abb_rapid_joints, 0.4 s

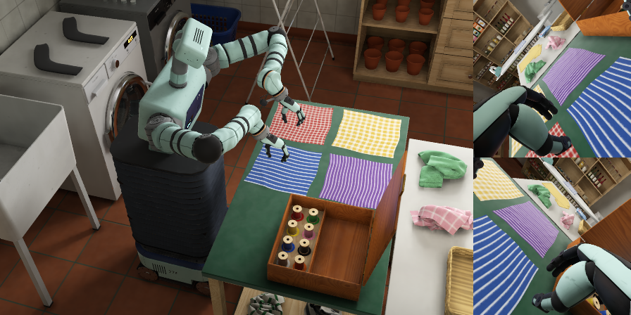R joints 120 62 -95 128 -139 88 -105, 485 -98 154, 0 1 -100, 100 -5 0, 39, tips 13 14 105, 18 65 106, 3 65 105. L joints 99 62 -71 126 94 -102 118, 495 106 155, 0 0 -100, -100 4 0, 38, tips 12 -14 104, 18 -64 105, 3 -65 105. Torso joints 168. Base. Camera 851 -1495 1550, -25 67 -69, 95 30 -5
T_ROB_R: MoveAbsJ [120.5,61.8,-95.4,127.7,-138.8,87.6,-104.8], vmax, fine, tool0;
T_ROB_R: g_MoveTo 38.9;
T_ROB_R: Set_thumb [12.7,13.5,104.5];
T_ROB_R: Set_index [17.7,64.9,105.6];
T_ROB_R: Set_middle [3.5,65.1,105.2];
T_ROB_L: MoveAbsJ [99.2,62.3,-71.2,126.4,93.7,-101.7,117.8], vmax, fine, tool0;
T_ROB_L: g_MoveTo 37.8;
T_ROB_L: Set_thumb [12.1,-14.0,104.1];
T_ROB_L: Set_index [17.6,-64.0,105.0];
T_ROB_L: Set_middle [3.0,-64.8,105.5];
Set_torso [167.5];
Set_base [0.0,0.0,0.0];

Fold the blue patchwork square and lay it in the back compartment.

T_ROB_R: MoveAbsJ [128.3,65.2,-92.2,129.5,-133.3,91.8,-108.7], vmax, fine, tool0;
T_ROB_R: g_MoveTo 39.4;
T_ROB_R: Set_thumb [12.8,12.9,104.6];
T_ROB_R: Set_index [17.7,65.1,105.6];
T_ROB_R: Set_middle [3.5,65.8,105.3];
T_ROB_L: MoveAbsJ [107.7,65.1,-68.8,128.0,102.9,-105.9,119.6], vmax, fine, tool0;
T_ROB_L: g_MoveTo 37.6;
T_ROB_L: Set_thumb [12.3,-13.3,104.1];
T_ROB_L: Set_index [17.5,-64.1,105.0];
T_ROB_L: Set_middle [3.0,-64.8,105.4];
Set_torso [133.3];
Set_base [0.0,0.2,0.0];
